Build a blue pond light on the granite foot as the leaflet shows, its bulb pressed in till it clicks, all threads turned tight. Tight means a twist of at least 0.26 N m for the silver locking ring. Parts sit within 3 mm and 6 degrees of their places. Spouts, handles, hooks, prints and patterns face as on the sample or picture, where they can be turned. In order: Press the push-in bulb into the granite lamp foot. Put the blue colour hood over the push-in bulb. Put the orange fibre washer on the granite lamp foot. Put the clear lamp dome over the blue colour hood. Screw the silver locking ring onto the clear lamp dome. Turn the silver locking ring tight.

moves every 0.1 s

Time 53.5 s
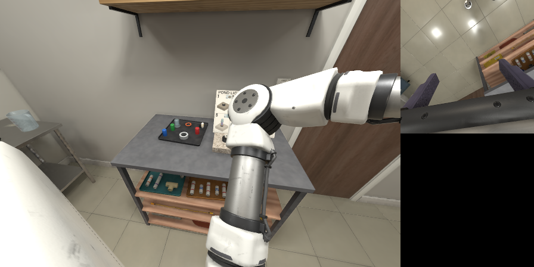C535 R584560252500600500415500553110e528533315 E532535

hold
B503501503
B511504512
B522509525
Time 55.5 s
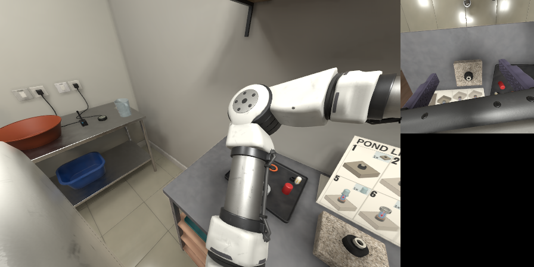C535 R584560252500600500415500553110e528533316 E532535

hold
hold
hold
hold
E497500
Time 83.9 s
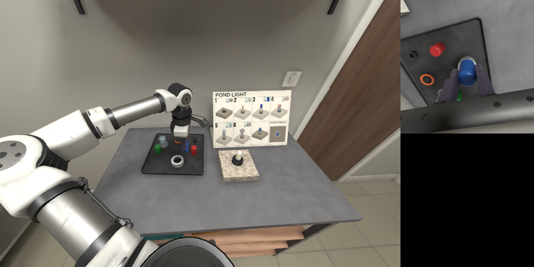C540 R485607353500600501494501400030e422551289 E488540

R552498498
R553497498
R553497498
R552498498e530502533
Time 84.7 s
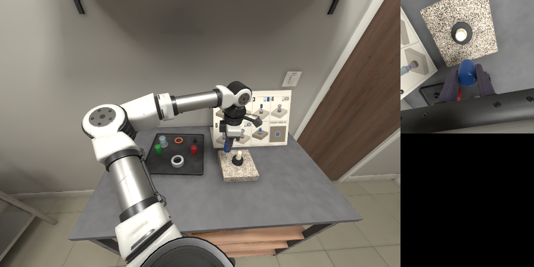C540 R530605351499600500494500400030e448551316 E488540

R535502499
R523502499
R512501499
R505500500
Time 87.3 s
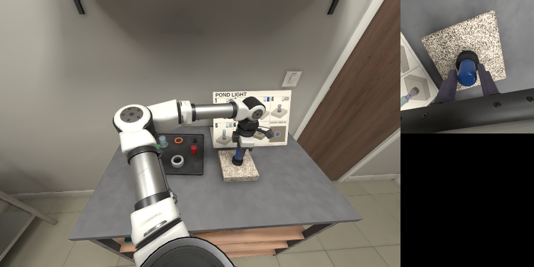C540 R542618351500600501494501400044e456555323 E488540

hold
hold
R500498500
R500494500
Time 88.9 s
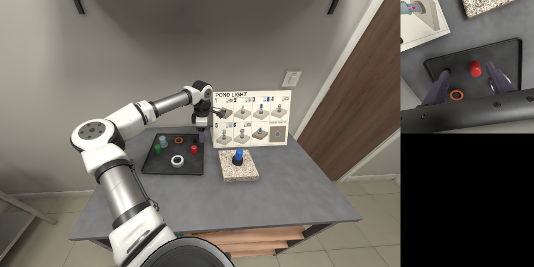C540 R498613377501600500495500400066e437559311 E488540

R456510526
R456510526
R456512526
R457515526501499501500
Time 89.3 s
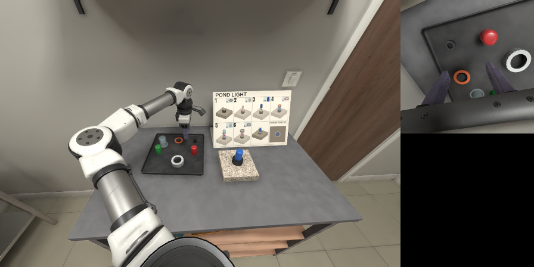C540 R479618388501600500495500400066e434563310 E488540

R462518523
R472523517
R483523511
R492517506
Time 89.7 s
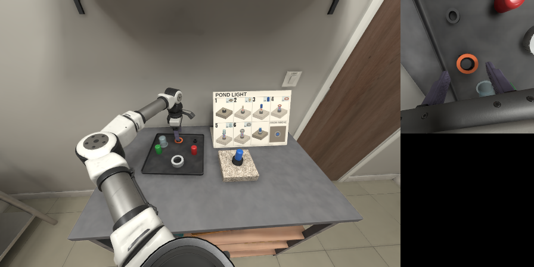C540 R468628395500600500496500400066e434569311 E488540

R497508502
hold
R500501500
hold
hold
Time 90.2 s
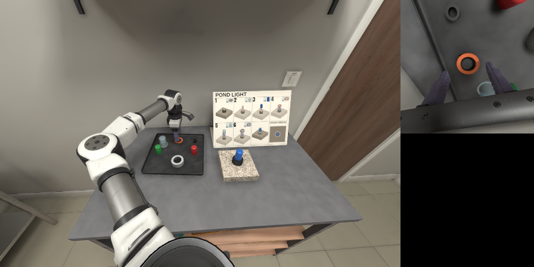C540 R467629395500600500496500400066e434570311 E488540

R500503500
R500508500
R500514500
R500518500
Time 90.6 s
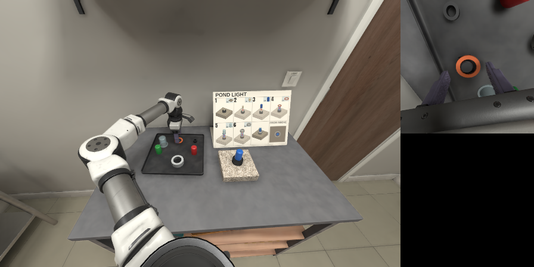C540 R467634395500600500496500400066e434571311 E488540

R500515499
R500509499
R500504500
hold
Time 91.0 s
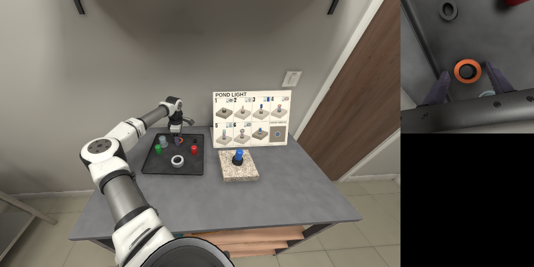C540 R467637395500600500496500400066e434574311 E488540

hold
R500500500500500500480
hold
hold
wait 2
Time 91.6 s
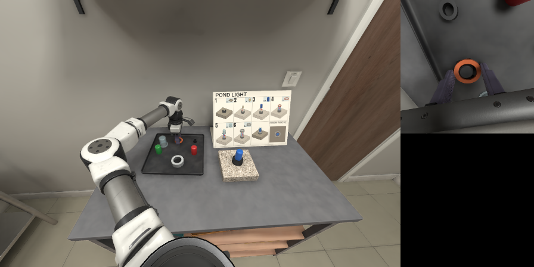C540 R467637395500600500496500400047e434574311 E488540

R500500500500500500497
hold
R500500500500500500490
R500500500500500500490
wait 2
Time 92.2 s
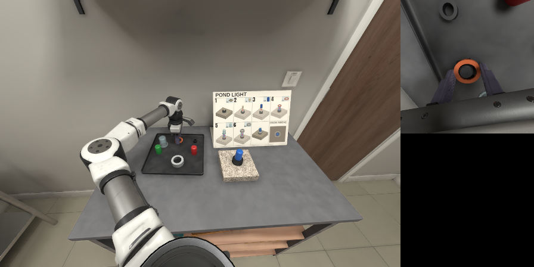C540 R467637395500600500496500400045e434574311 E488540

R500493500
R500486500
R500488500
hold
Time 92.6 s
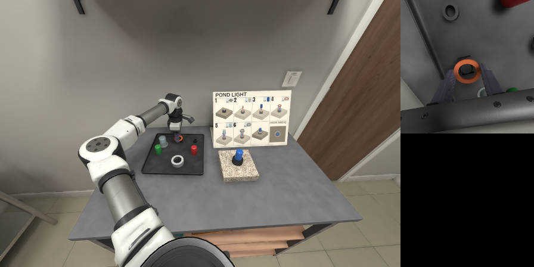C540 R467633395500600500496500400045e434572311 E488540

R500499500
R500500500
R500499500
R500494500
R500485500
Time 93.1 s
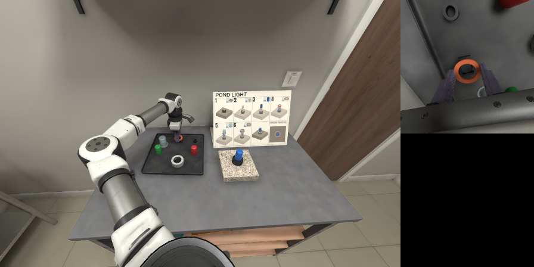C540 R467632395500600500496500400045e434571311 E488540

R501471499
R505461497
R515460491
R527465484
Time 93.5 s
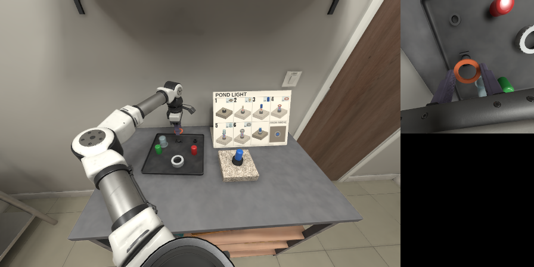C540 R470617393500600501496501400045e435564310 E488540

R537477478
R542489475
R545496474
R545497473
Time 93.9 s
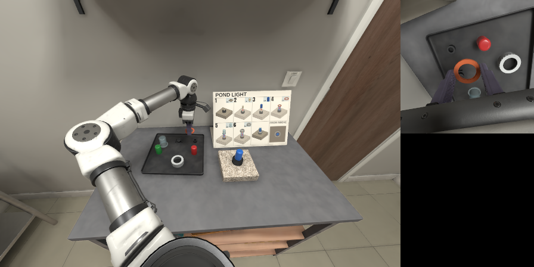C540 R488611383499600501496501400045e436558309 E488540

R545497473499501499500
R546497473
R546497473
R545497473
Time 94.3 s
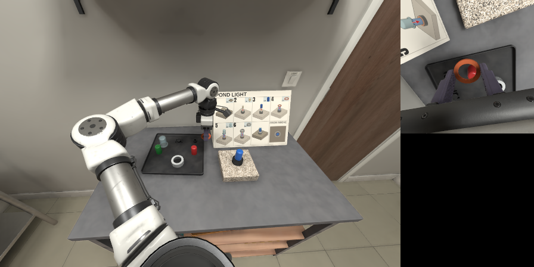C540 R508609371500600500495500400045e440556312 E488540

R545497473
R545498473500501500500
R545499473
R544499475
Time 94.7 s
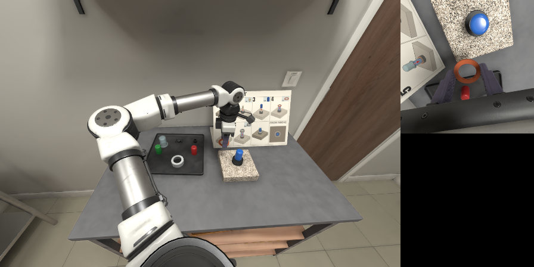C540 R527608359500600500494500400045e448552317 E488540

R538501478
R530502482
R519502489
R510501494
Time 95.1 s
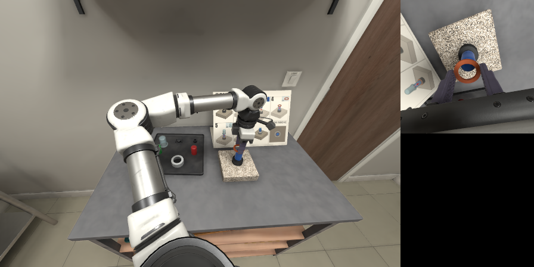C540 R540609352500600500494500400045e456551321 E488540

hold
hold
R500501500
R501504500
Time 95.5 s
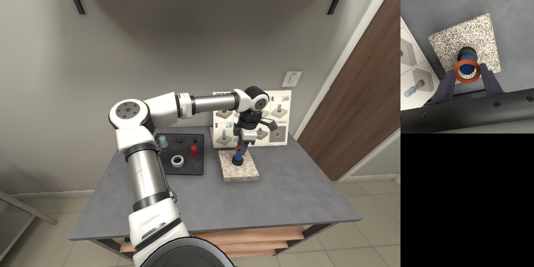C540 R542609351500600500494500400045e457551321 E488540

R501508499
R500514500
R500518500
R500520500
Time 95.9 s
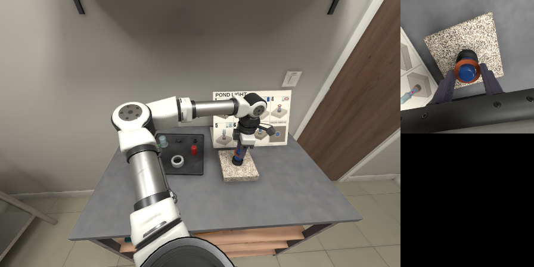C540 R542616351500600500494500400045e457553322 E488540

R500520500
R500518500
R500515500
R500511500
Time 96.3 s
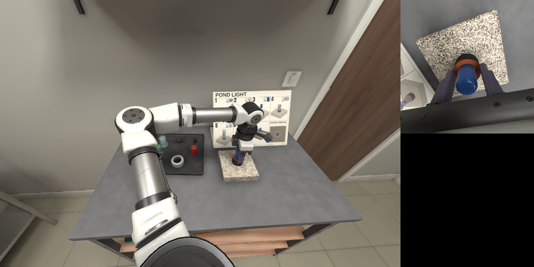C540 R542623351500600500494500400045e456557323 E488540

R500507500
hold
hold
R500501500500500500521
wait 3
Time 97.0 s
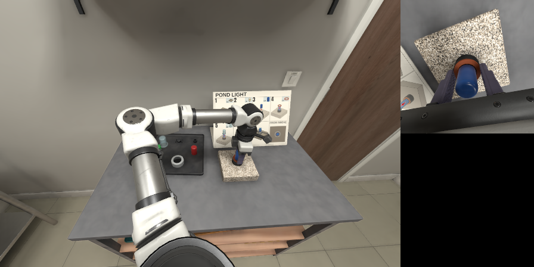C540 R542624351500600500494500400045e456558324 E488540

hold
hold
R500499500
R500493500
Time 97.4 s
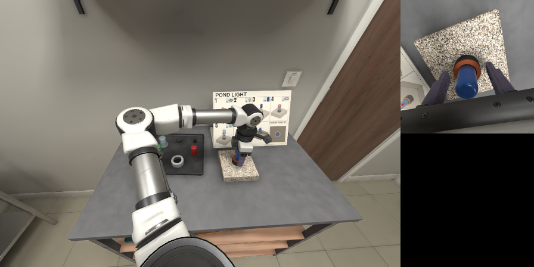C540 R542624351500600500494500400066e456558324 E488540

R500485500
R500472500
R497462501
R483465506499498500500
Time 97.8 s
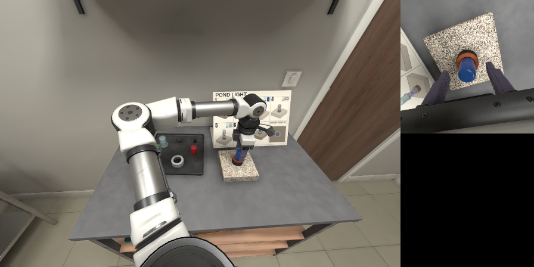C540 R541613351500600501494501400066e456553322 E488540

R467475513499497500491
R456489518500495500500
R451499519500493500500
R450504520500492500500
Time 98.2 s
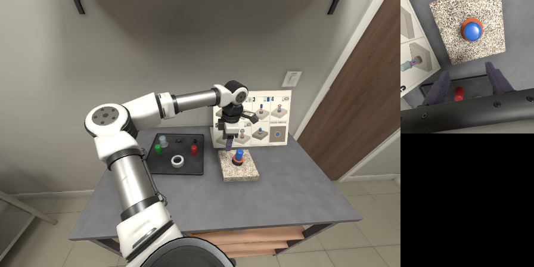C540 R524607358500600500502500400058e445551314 E488540

R450506520500492500500
R449507520500492500500
R449506520500492501500
R450506520500492501500
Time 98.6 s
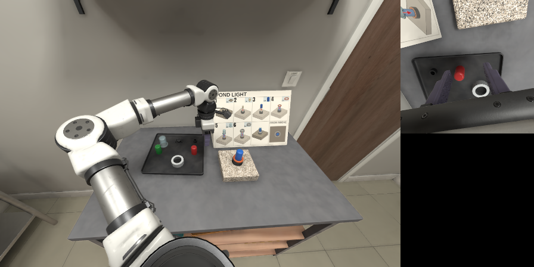C540 R502609366500600500514500401057e434554307 E488540

R450506520500492500500
R450507519500492500500
R450507519501492501500
R450506520501492501500
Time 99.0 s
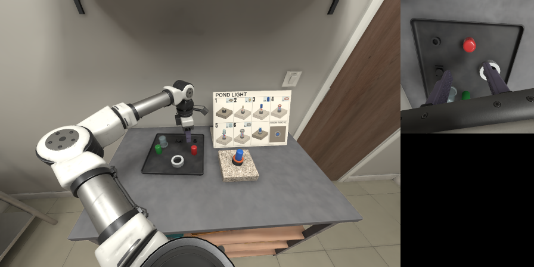C540 R480612375500600500526500403057e428557301 E488540

R450506520500492500500
R450507520500493500500
R451509519500495500500
R458511516500497501500
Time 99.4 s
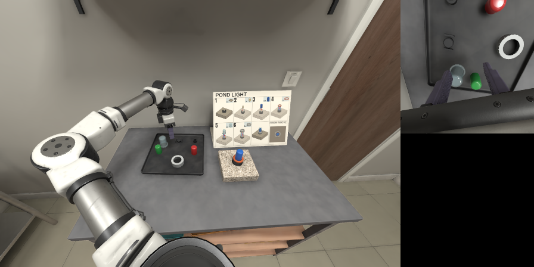C540 R458615383501600500536499407057e426561299 E488540

R467513513
R480510509
R490507504
R496503502
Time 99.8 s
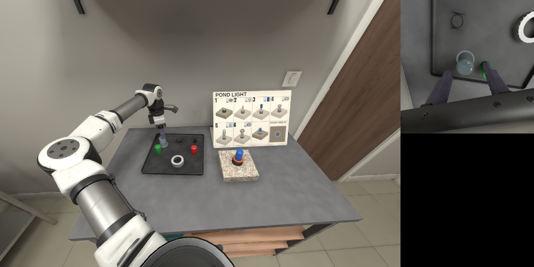C540 R448620387500600499537499407057e425564300 E488540

hold
hold
hold
R499503501
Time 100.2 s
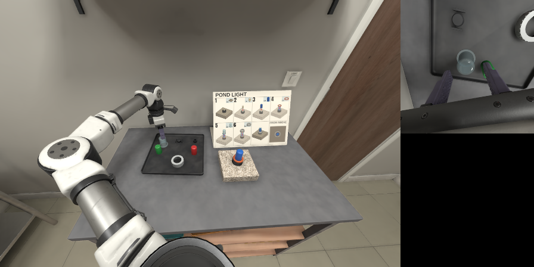C540 R448620387500600500537500407057e425564300 E488540

R498508502
R498515502
R499521502
R500523501
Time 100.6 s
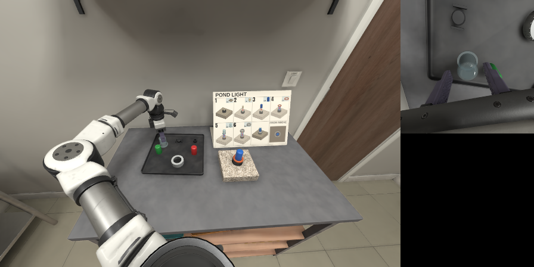C540 R447626388500600500537500407057e425567301 E488540

R500522500
R500517500
R500511499
R500505500
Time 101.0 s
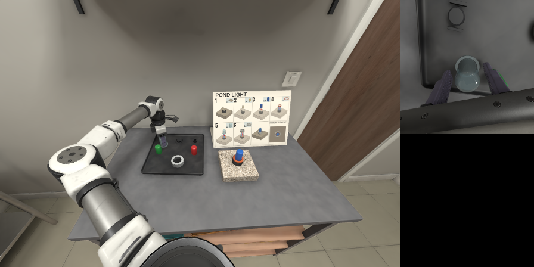C540 R447634388500600500537500407057e425570301 E488540

hold
R500500500
R500500500500500500480
hold
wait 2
